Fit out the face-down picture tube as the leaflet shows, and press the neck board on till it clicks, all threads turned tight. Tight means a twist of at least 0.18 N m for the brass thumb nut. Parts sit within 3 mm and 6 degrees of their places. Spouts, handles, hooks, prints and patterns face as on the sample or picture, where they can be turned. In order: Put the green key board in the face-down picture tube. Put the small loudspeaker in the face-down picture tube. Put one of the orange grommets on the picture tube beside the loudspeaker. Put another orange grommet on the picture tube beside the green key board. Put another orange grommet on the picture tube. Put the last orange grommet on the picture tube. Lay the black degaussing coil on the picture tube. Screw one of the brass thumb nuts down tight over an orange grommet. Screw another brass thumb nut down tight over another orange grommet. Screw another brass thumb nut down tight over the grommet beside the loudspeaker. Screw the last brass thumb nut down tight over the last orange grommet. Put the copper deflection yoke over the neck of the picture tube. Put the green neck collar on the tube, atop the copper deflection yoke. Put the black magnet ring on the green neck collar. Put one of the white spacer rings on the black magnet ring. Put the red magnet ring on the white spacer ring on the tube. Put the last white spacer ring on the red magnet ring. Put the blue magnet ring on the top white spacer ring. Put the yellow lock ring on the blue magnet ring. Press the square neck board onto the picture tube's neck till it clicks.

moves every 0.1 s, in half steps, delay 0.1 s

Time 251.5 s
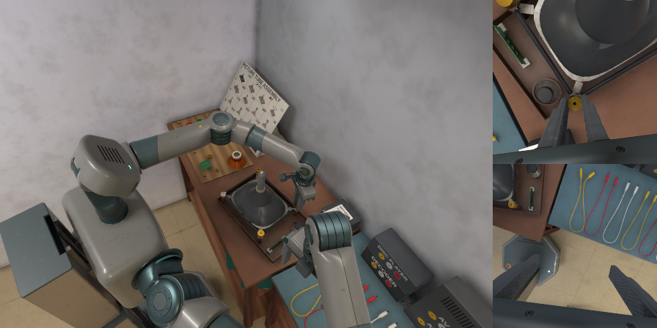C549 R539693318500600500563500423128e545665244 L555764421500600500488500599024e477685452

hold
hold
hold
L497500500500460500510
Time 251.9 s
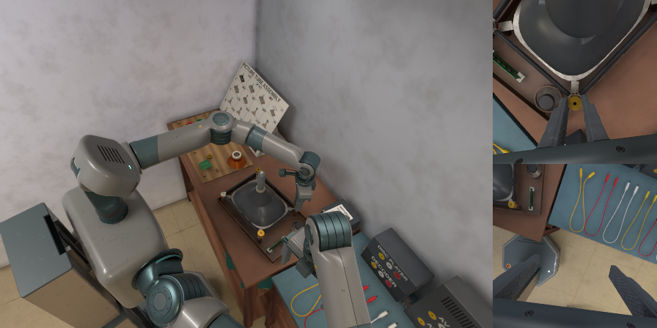C549 R539693318500600500563500423128e545665244 L555764421500600500499500600024e476685452

L497500500500418500500
L497498500500384500500e505500494
L497498500500370500500
Re500500500 L497498500500364500500e503492492
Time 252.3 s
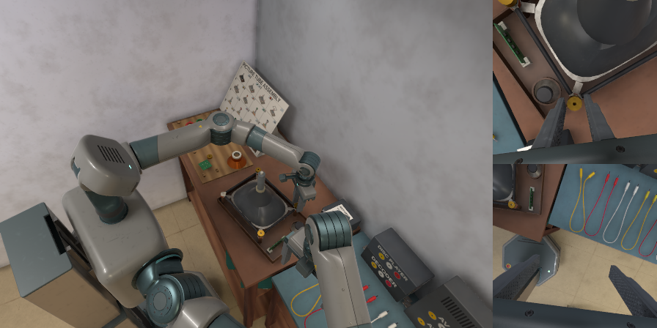C549 R539693318500600500563500423128e545665244 L555764421500600500462500592034e476685452

L496498499500362500500
L497496500500362500500
L497496500500362500500e506496492
L497498500500362500500
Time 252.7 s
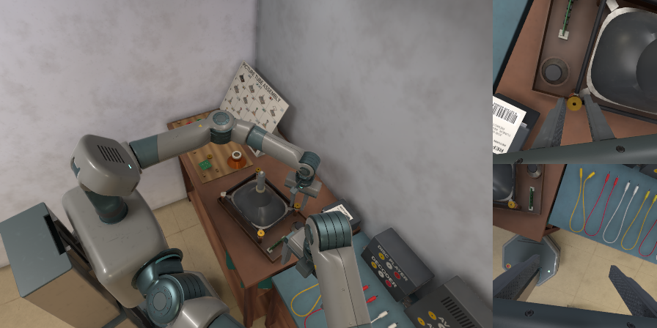C549 R539693318500600500563500423128e545664244 L555764421500600500403500525034e477684452

Re500500500 L497498500500362500500e504490491
L496498499500362500500
L498496499500362500500
L498498499500364500500e504494491
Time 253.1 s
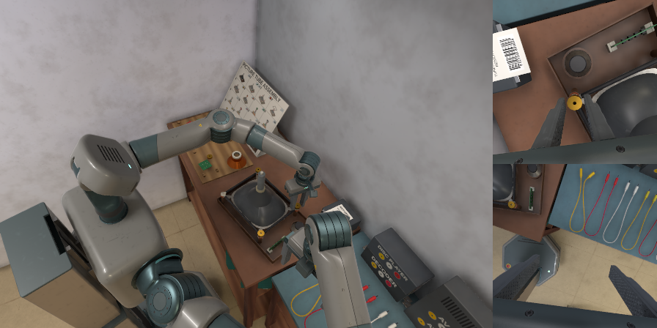C549 R539693318500600500563500422128e545664244 L555764421500600500411500454034e477682452

L497498500500364500500
L497498500500362500500
L496496499500362500500e503490492
L497498500500362500500
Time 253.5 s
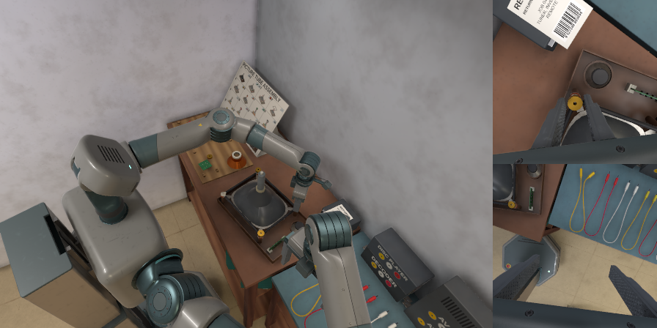C549 R539693318500600500563500423128e545664244 L555764421500600500474500403034e477681452

L497498500500362500500
L497498500500362500500e507490488
L497498500500362500500
L497496500500362500500
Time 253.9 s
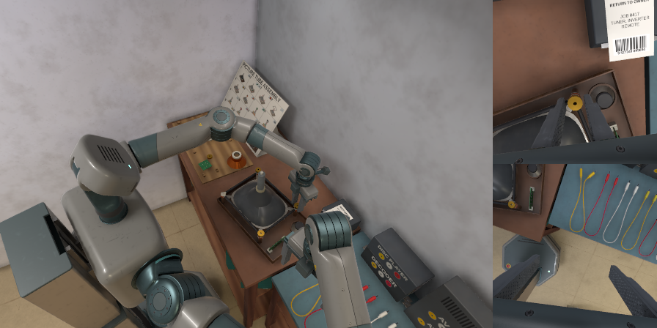C549 R539693318500600500563500423128e545664244 L555764421500600500563500422034e477678450

L497498500500362500500e503488490
L497498500500362500500
L497498500500364500500
L496498499500370500500
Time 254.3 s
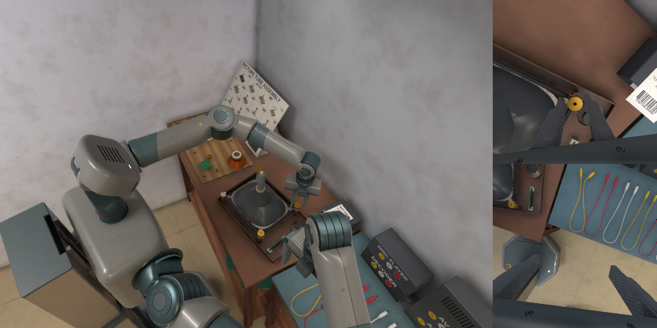C549 R539693318500600500563500422128e545664244 L555764421500600500599501484034e478676449

L497496500501382498500e506490489
L497496500501420498500
L497496500500466500485
L496498499500526500500
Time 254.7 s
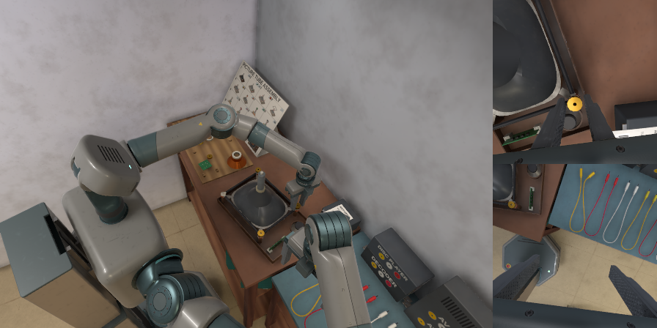C549 R539693318500600500563500423128e545664244 L555764421500600500584500554033e478674449

L497498500500576500500
L497498500500612500500e503518500
L497500500500628500500
L496500499500636500490e503516500
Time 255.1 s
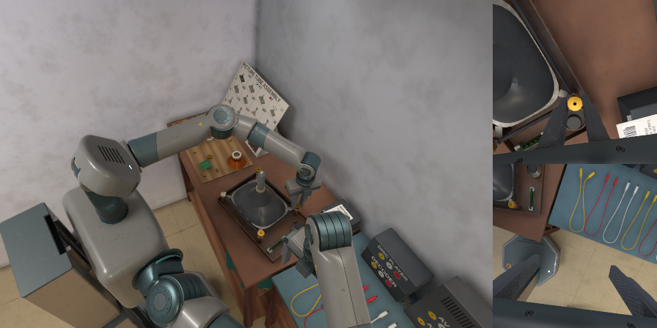C549 R539693318500600500563500422128e545664244 L555764421500600501598500522026e478675449

L496500499500638500500
L496500499499638502500
L496500499499638502500e500520500
L496500499499638502500
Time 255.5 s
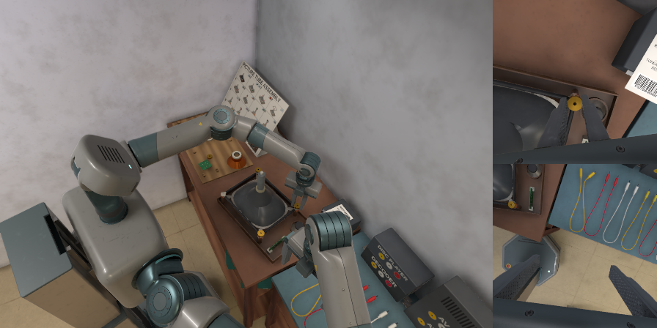C549 R539693318500600500563500423128e545664244 L555764421500600501582500443025e477678450

L494500501499638502500e501514498
L494500501499638502500
L494500501499638502500
L494500501500636500500e504516498
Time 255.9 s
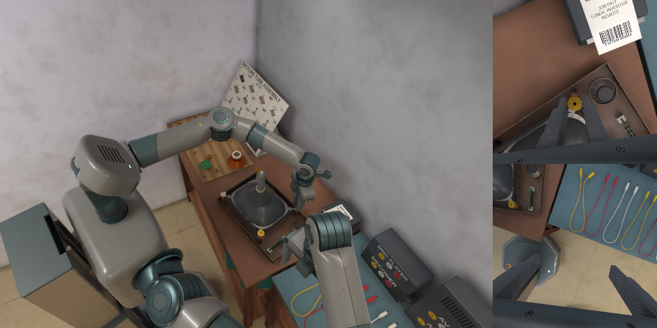C549 R539693318500600500563500423128e545664244 L556764421501600500513500401025e477679451

L494500501500638500500
L494500501500638500500
L494500501500638500500e506512495
Re503506502 L496500502500638500500
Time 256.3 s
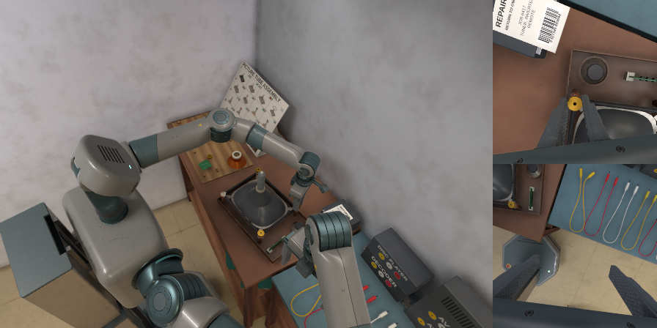C549 R539693318500600500563500422128e545664244 L555764421501600500435500424025e477682452

L496500502500638500500
L496500502502638501500
L496500502500636500500e506508492
L496500502500636500500
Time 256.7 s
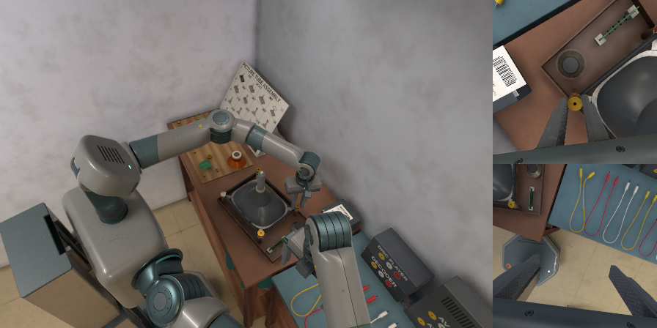C549 R539693318500600500563500423128e545665244 L555764421500600499400500507025e476684452

L496500502500638500500
L496500502500638500500
L496500502500638500500e504510495
L496500502500632500500
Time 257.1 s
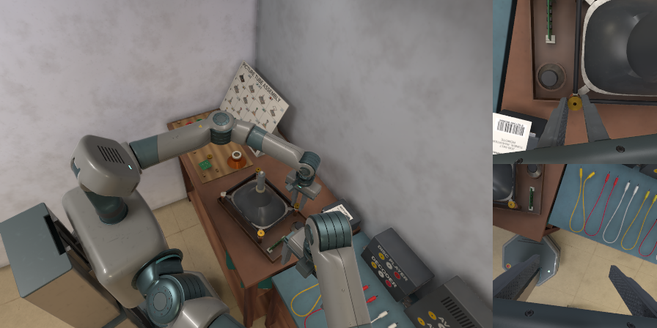C549 R539693318500600500563500423128e545665244 L555764421500600499430500572025e476685452

L496500502500618500500
L496500502500580500500
L497500500500540500500
hold
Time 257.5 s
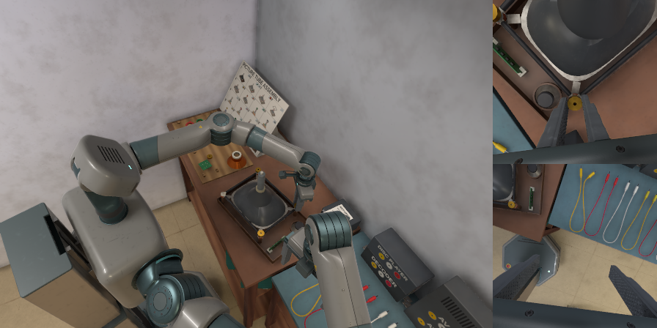C549 R539693318500600500563500423128e545665244 L555764421499600500493500600025e477686452

hold
hold
L497500500500460500510e505494494
L497500500500420500508
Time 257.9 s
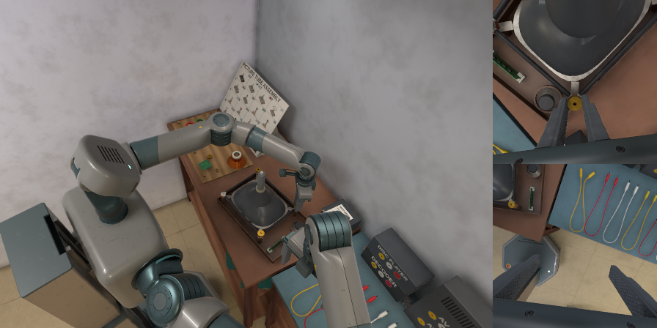C549 R539693318500600500563500423128e545665244 L555764421499600500498500600027e477686452

L497498500500384500500
L497496500500370500500
L497496500501364498500e502496497
L497498500500362500500
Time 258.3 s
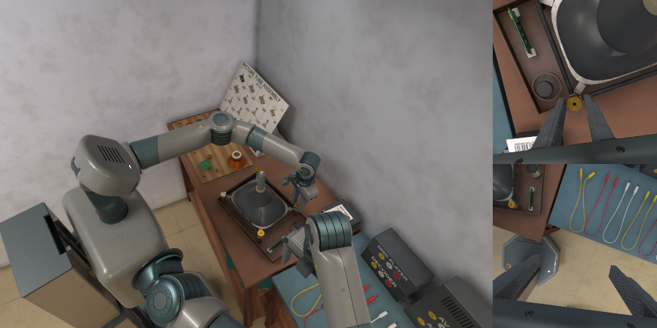C549 R539693318500600500563500423128e545665244 L555765421500600499444500583033e477685452

Re500500500 L497498500500362500500e503490492
L497498500500362500500
L497496500500362500500
L497496500500362500500e506494492
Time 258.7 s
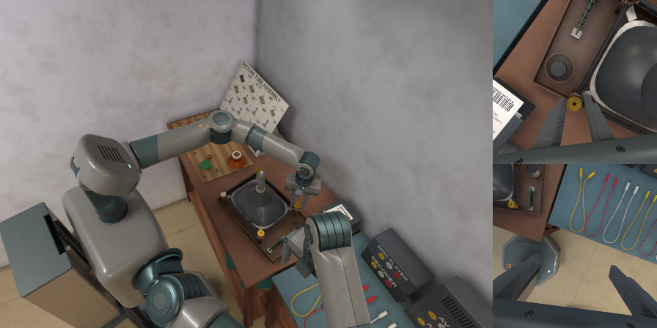C549 R539693318500600500563500422128e545665244 L555765421500600499401500515033e477684452

L497498500500362500500
L497498500500364500500
L496498499500364500500e506494492
L497498500500362500500
